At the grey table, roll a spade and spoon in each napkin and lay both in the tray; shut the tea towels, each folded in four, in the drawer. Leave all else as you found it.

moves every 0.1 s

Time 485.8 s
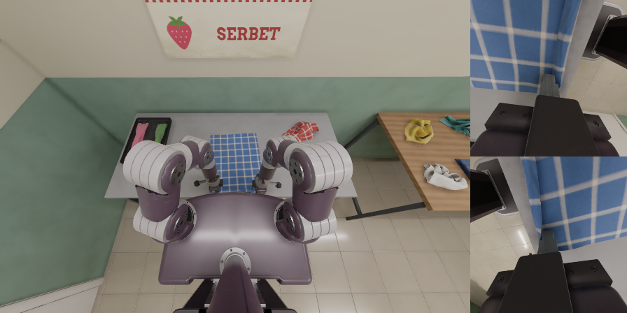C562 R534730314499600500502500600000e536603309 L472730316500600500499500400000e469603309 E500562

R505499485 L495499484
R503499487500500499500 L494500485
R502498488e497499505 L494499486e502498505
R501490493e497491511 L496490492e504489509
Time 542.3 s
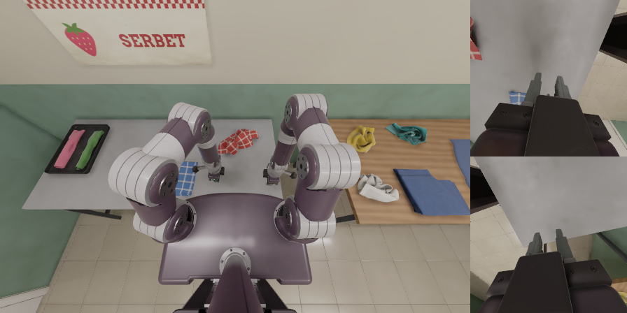C562 R545704320500600500505500600030e545576324 L475703325500600500492500400030e471576315 E500562

R492504525500493500500e493504506 L500504519
R490505532500493500500e492506511 L500505523500499500500
R489506537500493500500e492508514 L500506528
R489506541501492500500 L500506531500499500500
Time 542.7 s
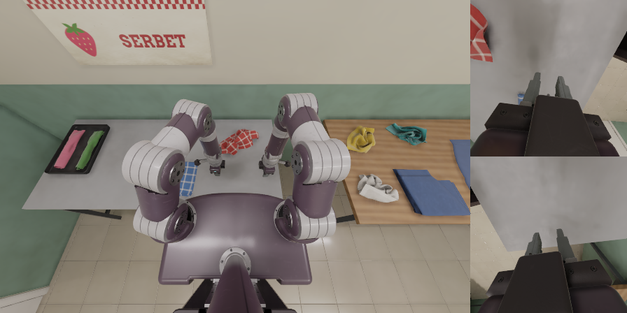C562 R541707335500600499494501600033e542579327 L476706336500600499494499400033e471580321 E500562

R488506545501492500500 L501507534
R486507547500493500503 L501508535501499500503
R485508550500493500500 L500508538
R486508550501493500500 L500508538501499500500
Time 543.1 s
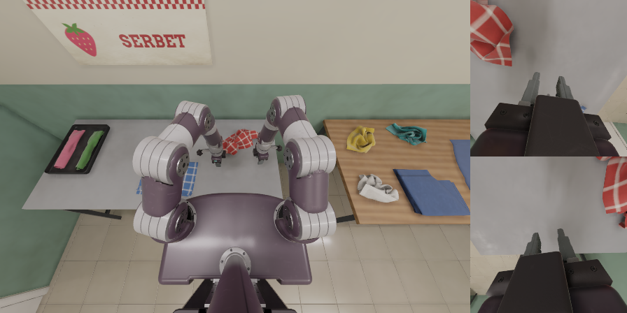C562 R535711357500600499483501598036e538586333 L476710352500600499495499400036e470587327 E500562

R486507550501493501500 L501508537
R486507548501493501500 L501507536501499500500
R488507545501493500500 L501506534
R488506544501493500503 L501507533501499500503
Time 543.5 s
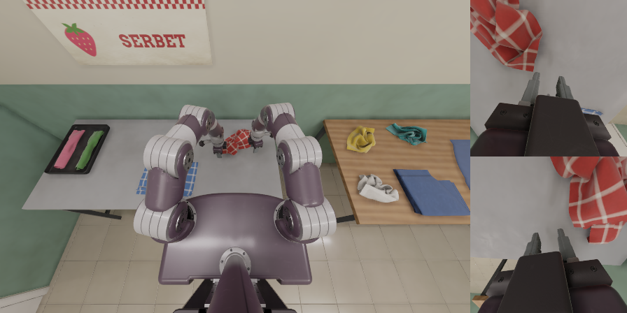C562 R530714378500600499472501596036e536598338 L477714368500600500496500400036e469596332 E500562

R489505538501493500500 L501506529
R491505534502493500500 L500505525500499500500e500512518
R493504527502493500500 L500504520500498500500e502506521
R494503520501493500500 L501503514
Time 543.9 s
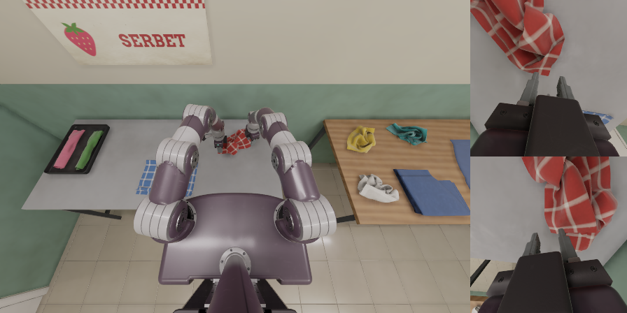C562 R526716392500600499461501592039e534612340 L477717378500600499498499400039e469601339 E500562

R497501510 L501500508
R500499502501499501500
L500498499
R500499499 L500498499501500500500
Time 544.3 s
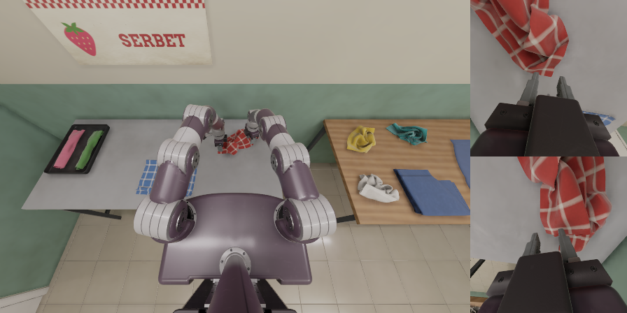C562 R525716394500600500459500591039e534615340 L477716380500600499499499400039e469602340 E500562

L500499500
hold
R500500498 L500500499
R501503497501499500500 L500503498
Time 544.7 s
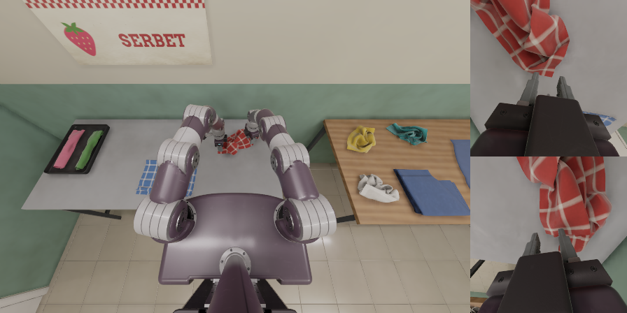C562 R525717394500600500459500591039e534616340 L477717380500600500499500400039e469602340 E500562

R501506496502497500500 L499507498501501500500
R501510495502497501500 L499511499
R501513494502497501497 L499513499502501500500
R501514494502497501497 L500514498502501500500
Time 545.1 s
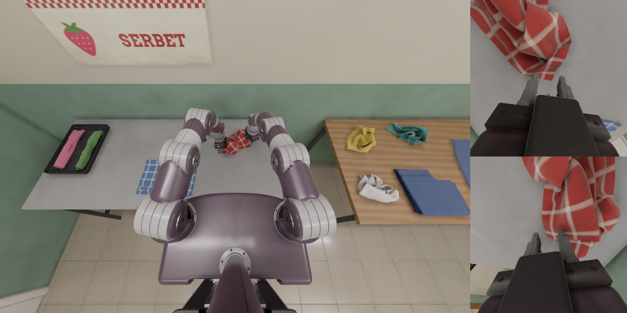C562 R526722392498600503455497589036e535617340 L477722380500600502497502400039e469607340 E500562

R501513495503497501500 L500514498502501500500
R501512496503498501500 L499512499501502500500
R500509497502498501500 L499509499
R500507498501498501500 L500508499501500500500
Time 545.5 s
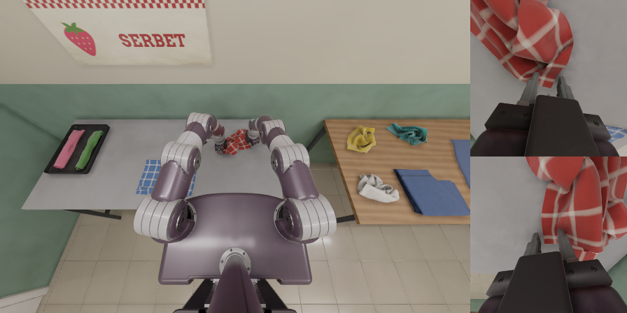C562 R526728391497600506452493587036e535620339 L477728380500600503495503400039e469612340 E500562

R500506499 L500506499
R500505499 L500505498
R500503499 L500504499
R500503498 L500502499
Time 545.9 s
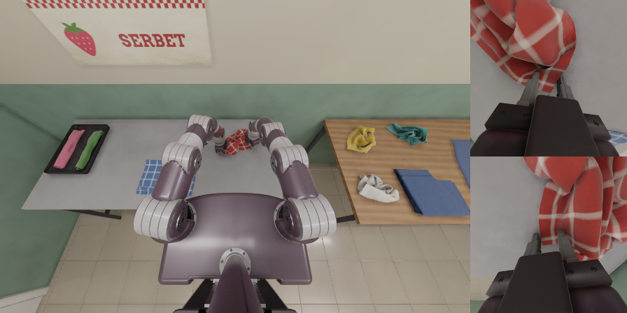C562 R526730391496600506451493587036e536623339 L477730380500600503495503400039e469614340 E500562

L500501499
R500501499
hold
hold
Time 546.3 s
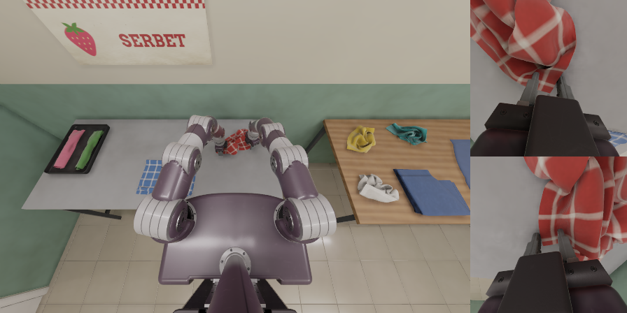C562 R526730391496600506451493587036e536624339 L477730380500600504495504400039e469615340 E500562

R499501500500500500493 L500501500500500500494
R499501501500500500490 L500501501500500500490
R498501501 L500501501
R498500501501500500493 L500501501499500500492
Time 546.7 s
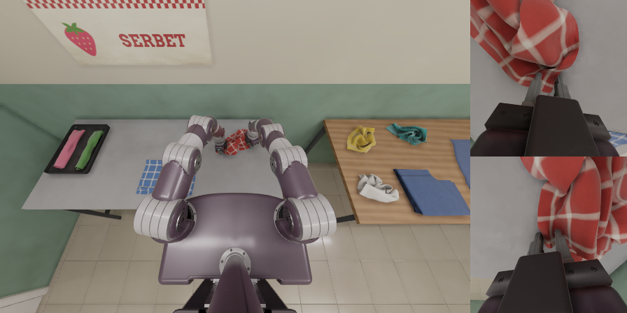C562 R525730392497600506451493587020e535625339 L477730381500600504495504400021e469615340 E500562

R498500502 L499501502
R499500501500500500495 L499501502500500500495
R499500501 L500502502
R499501501500500500495 L500501501500500500495
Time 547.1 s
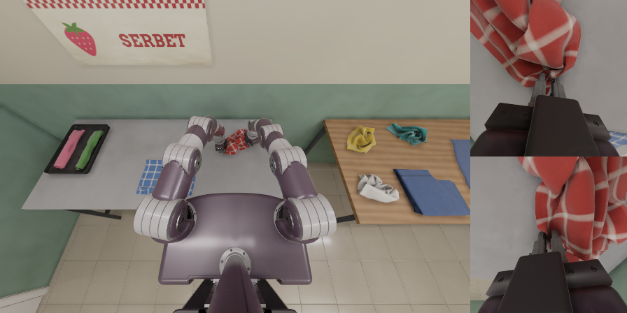C562 R525730393497600507451492587009e535626339 L477730383500600504496504400011e468616340 E500562

R499501501 L499501501
R499501500499500500497 L499502501500501501496
R498501501 L500502502
R498501501 L500502502499500500495
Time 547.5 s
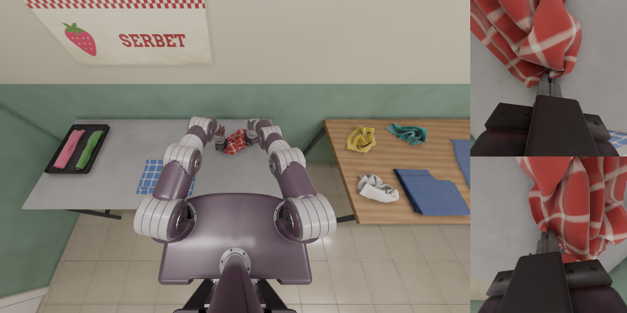C562 R524730395497600506451493587003e535628339 L477730384500600504495504400003e468617340 E500562

R499501501 L500502502
R499501501 L499502502
hold
hold
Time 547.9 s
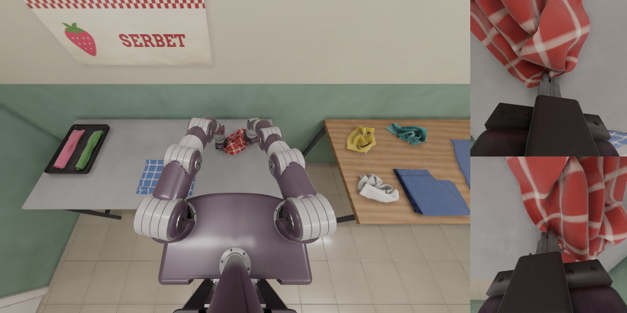C562 R524730395497600506451493587003e535629338 L477730385500600503495503400003e468618340 E500562

hold
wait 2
R500500498500501500500 L499501499
R501496496500502499500 L499496498
R503489494500504499500 L498489497
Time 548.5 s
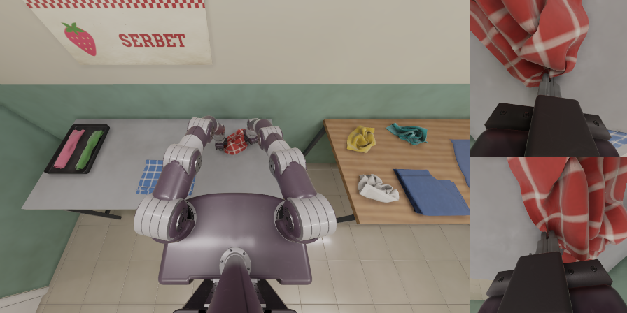C562 R524730394498600506452493588003e534627338 L477730384500600503495503400003e468617340 E500562

R504481492501505498500 L498481495
R505477489501505498500 L498476494
R505475488501506499500 L497474494501500500500
R505474489501507500500 L497474494502499500500
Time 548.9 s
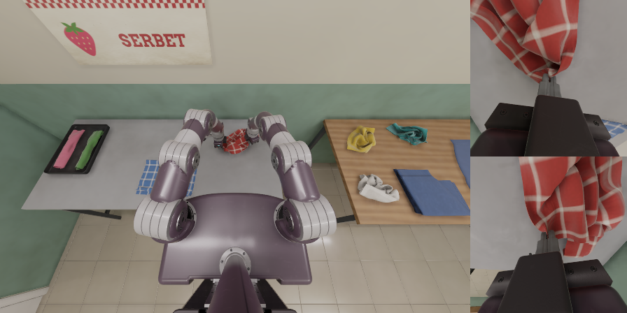C562 R526721390500600508460492591003e534612339 L476721382500600504495504400003e468606340 E500562

R506472489502508501500 L497472495503499500500
R507469488502508501500 L496469495503499500500
R506467487502508501500 L496468494502499500500
R506466487501508501500 L496466494502499500500
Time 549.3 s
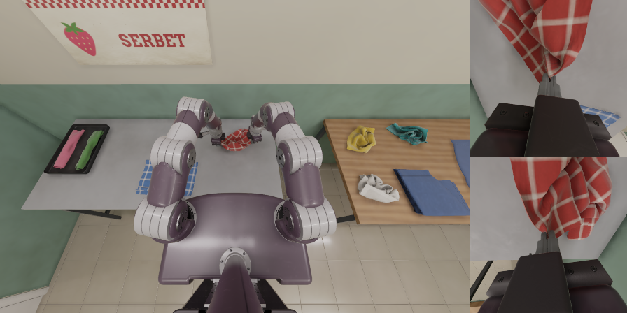C562 R529708385500599512471488595003e535595337 L474708380500600509497509400003e467591338 E500562

R506465488501508501500 L496465494503499500500
R505463488502508501500 L496465493503499500500
R504463487503506500500 L497464493503499500500
R503462488503505500500 L497463492503500501500
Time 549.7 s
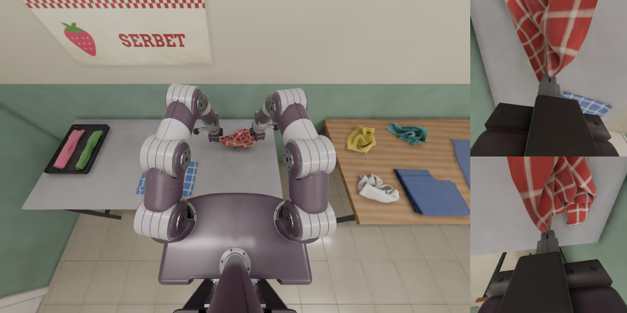C562 R531693380500599516482484597003e537578331 L473692378501599514499514401003e465576333 E500562

R503460488503505501500 L497460492504500501500
R504458487503505501500 L498459492504500500500
R503457487504504501500 L498457491504500500500
R503456487504504501500 L498457490504500500500
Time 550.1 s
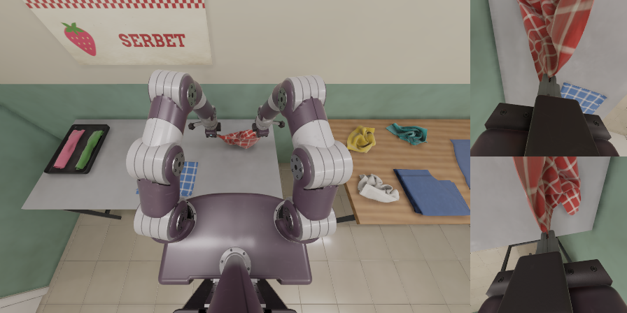C562 R532675375500598522489478597003e539562322 L472675375500598520499520402003e464560324 E500562

R503456487503505501500 L498457490504500500500
R502457488503505501500 L498458490504500500500
R501458489504504501500 L498458491504500500500
R501459490503504500500 L499460492504500500500
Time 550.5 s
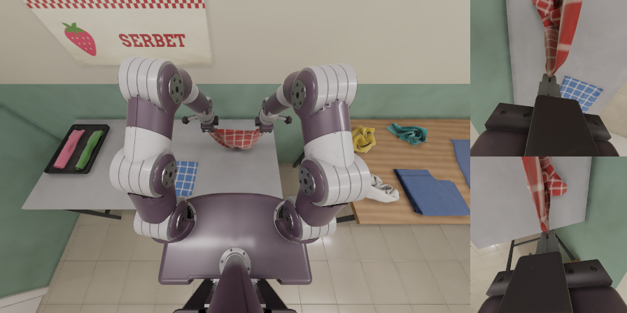C562 R534656370500596528496472596003e540548309 L471656371500596527499527404003e462547311 E500562

R501459491503503500500 L499460492504500500500
R501457491503501500500 L499458492503500500500
R501456490503501500500 L499456491503500500500
R500456490502501500500 L499456491503500500500
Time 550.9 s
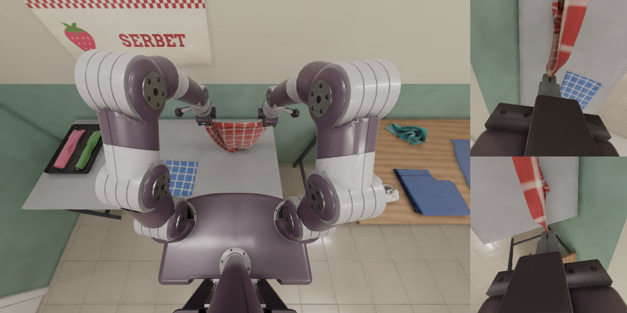C562 R534638366501594533499467594003e542539295 L470638368501595532499532405003e459537298 E500562

R500454491502500500500 L499455491503500500500
R500455492503500500500 L500456492503500500500
R500458492503501501500 L500459492503500500500
R501460493503501501500 L499461493502500500500
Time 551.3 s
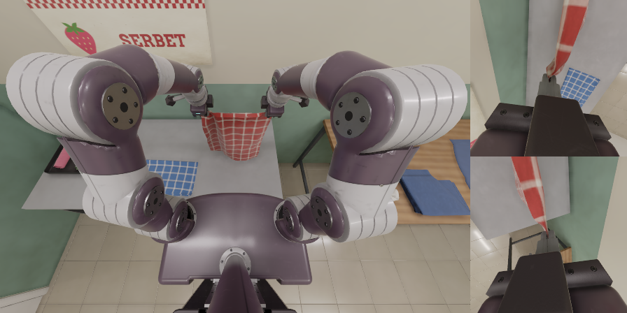C562 R534619363500593537500463593003e544533281 L470619364501593537499537407003e457531284 E500562

R501463494503501500500 L499464493502500500500
R500468495502501500500 L500469494503500500500
R500475496502500500500e502492487 L500475496503500500500e498499490
R500480497503500500500 L500480497503500500500e498498487
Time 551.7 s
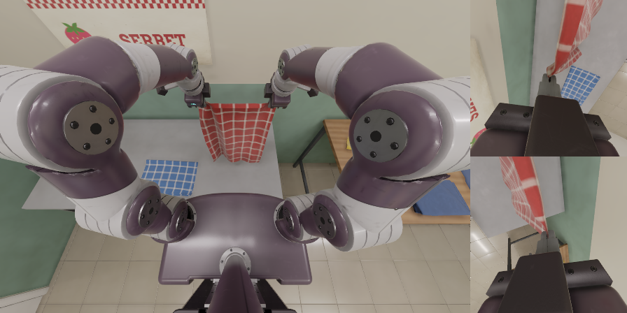C562 R534606361500591541501459591003e545530273 L470605362501592540499540408003e455529276 E500562

R500489498 L500489498e499498491
Le500499497
L500499500
hold
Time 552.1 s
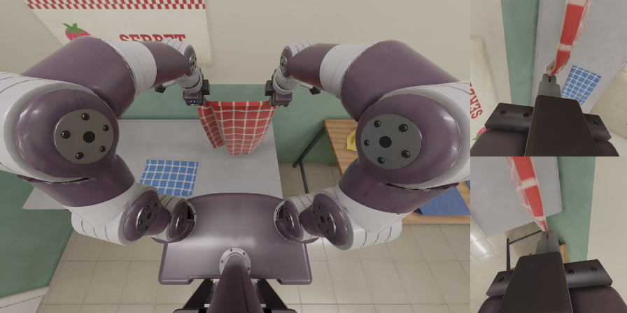C562 R534603361500591542501458591003e546529272 L470603362501591542499542409003e455529274 E500562

hold
hold
L500499498501500500500
hold
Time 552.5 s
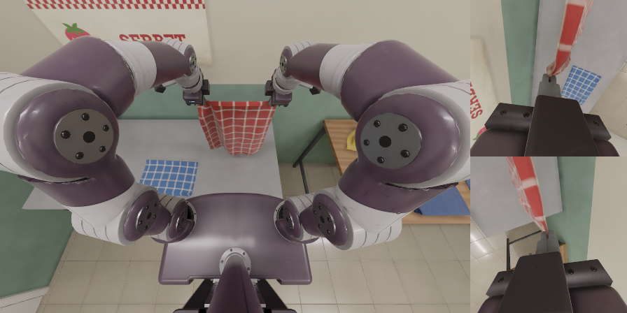C562 R534603361500591542501458591003e546529271 L470603362501591542499542409003e455529273 E500562

hold
hold
hold
hold
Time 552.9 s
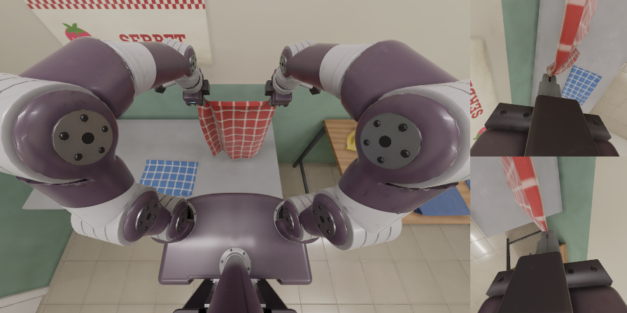C562 R534603361500591542501458591003e546529272 L470603362501591542499542409003e455529273 E500562

hold
hold
hold
hold
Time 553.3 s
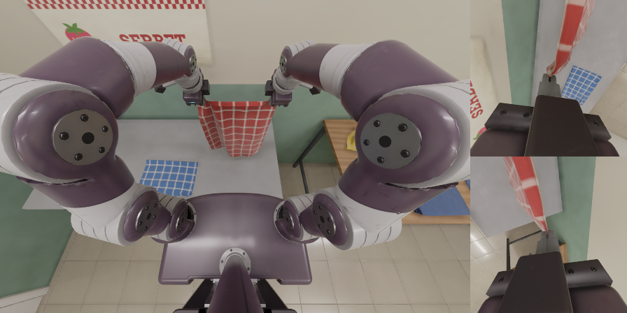C562 R534603361500591542501458591003e546529272 L470603362501591542499542409003e455529273 E500562

hold
hold
hold
hold
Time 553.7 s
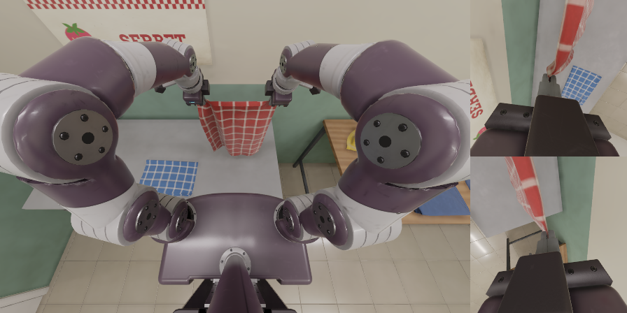C562 R534603361500591542501458591003e546529271 L470603362501591542499542409003e455529273 E500562

hold
hold
hold
hold
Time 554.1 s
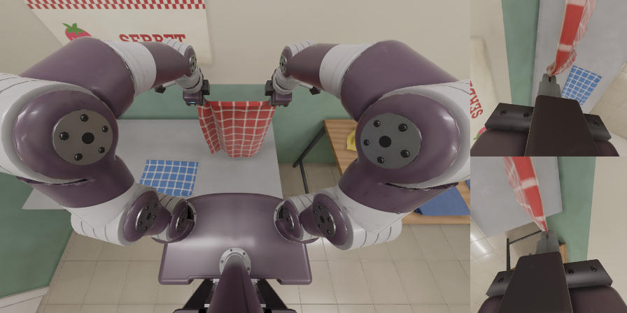C562 R534603361500591542501458591003e546529271 L470603362501591542499542409003e455529273 E500562

hold
hold
hold
hold
